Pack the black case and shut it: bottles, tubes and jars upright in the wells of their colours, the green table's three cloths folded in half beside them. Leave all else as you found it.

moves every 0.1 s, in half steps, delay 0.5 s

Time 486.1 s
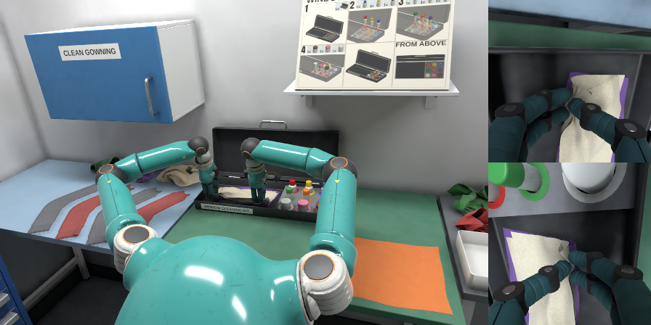C524 R502664529510595529468531410000t500491644i512508646m488508646e556612465 L458664547510595529532469590000t500508644i512492646m488492645e384620501

Rt500496500i500504500m500504500 Lt500504500i500496500m500496500
R500498496 L499498497
R500498496t500496500i500505500m500505500 L499498497t500505500i500495500m500495500
R499498497t500497500 L500498496
R499498497t500497500i500504500m500503500 Lt500503500i500496500m500497500
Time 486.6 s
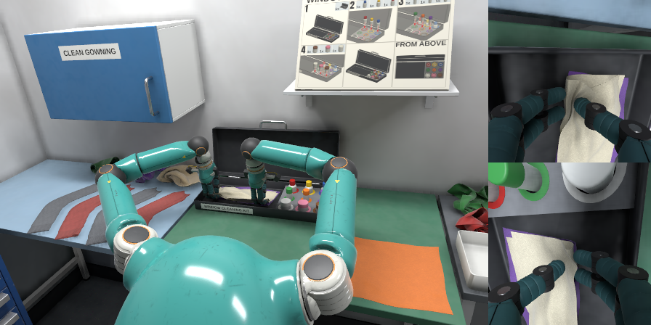C524 R502664529510595529468531410009t500486645i512513647m488513647e556612465 L458664547510595529532469590009t500514645i512487647m488487647e384620501

R499498497i500502500m500502500 L499498497i500498500m500498500
R499498497
L498500499
hold
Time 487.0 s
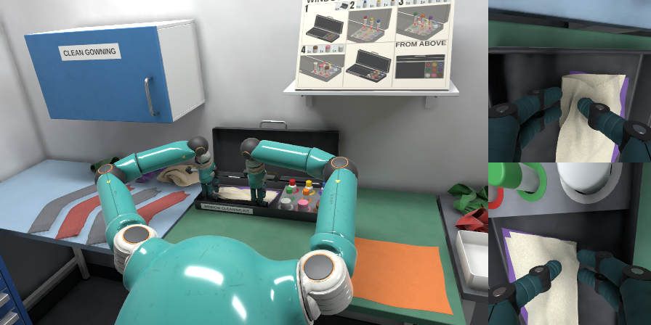C524 R502664528510595529468531410019t500481646i512517647m488517647e556612465 L458663546510595529532469590019t500519646i512483647m488483647e383620500

hold
hold
hold
R500494500t500499500i500501500m500501500 L499494497t500501500i500499500m500499500
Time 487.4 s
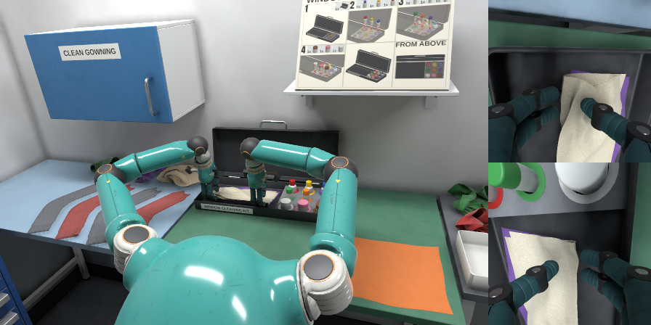C524 R502663527510595529468531410023t500479646i512520647m488520647e556612465 L458663546510595529532469590023t500521646i512480647m488480647e383619500

R499486497t500497500i500503500m500503500 L500484496t500503500i500497500m500497500
R499470493497500501500 L499470493497500501500
R500458489495500502500t500496500i500503500m500503500e497476492 L500460489495500502500t500503500i500497500m500497500
R502454486492500503500t500496500i500503500m500503500e498472490 L503454484492500503500t500504500i500496500m500497500
R503456482490500504500i500504500m500504500 L504456480490500504500m500497500
R505456483487500505500t500496500i500505500m500504500 L504458480487500505500t500504500i500496500m500496500
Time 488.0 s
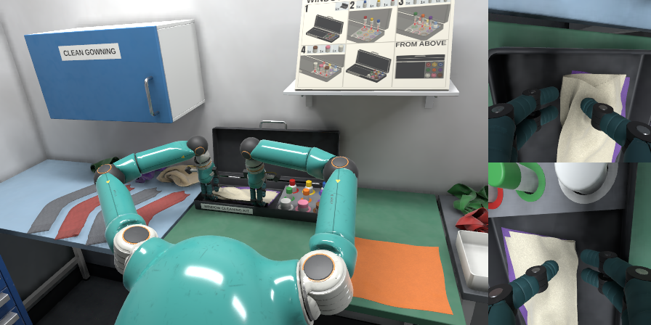C524 R502662527510595529468531410024t500479646i512520647m488520647e556611465 L458662545510595529532469590024t500521646i512480647m488480647e383619500

R505458483487500505500m500504500 L504460480487500505500t500503500m500496500
R504464484488500503500t500497500i500503500m500504500 L503464482488500503500t500504500i500496500m500496500
R503472488490500502500t500497500i500503500 L504472486490500502500m500497500
R501480492495500502500i500502500 L501484492495500502500
